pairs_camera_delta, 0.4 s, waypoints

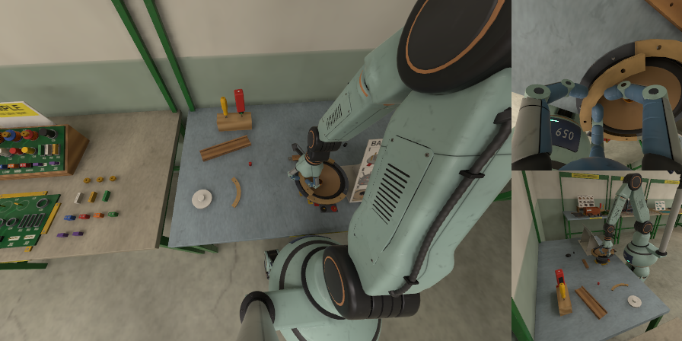R 194 34 701, 0 49 87, 100 -4 2, 25, tips 0 -22 132, 16 11 131, -16 11 131. Base. Camera 751, 0 -48 -88

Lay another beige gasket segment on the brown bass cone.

position x=-8 y=-1 z=+4 rotation rx=+0.5 ry=+0.3 rz=+0.4 grip=-15 thumb thumb_x=+0 thumb_y=+3 thumb_z=-1 index index_x=+0 index_y=-2 index_z=-1 middle middle_x=+0 middle_y=-2 middle_z=-1 | base forward=+0 left=+0 turn_left=+0.0
